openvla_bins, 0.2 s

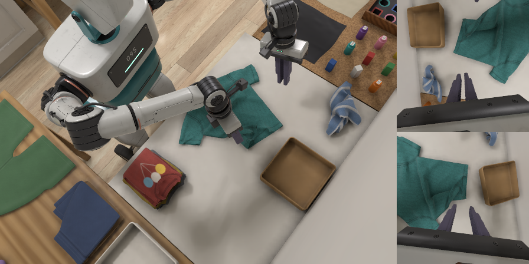R 116 7 1004, 33 41 85, 43 73 -53, 40. L 278 -172 1030, 22 52 83, -81 -37 45, 10. Base. Camera 1065, -10 -35 -93

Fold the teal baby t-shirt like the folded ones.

136 124 134 136 140 151 79 133 129 129 124 120 113 20 128 128 128
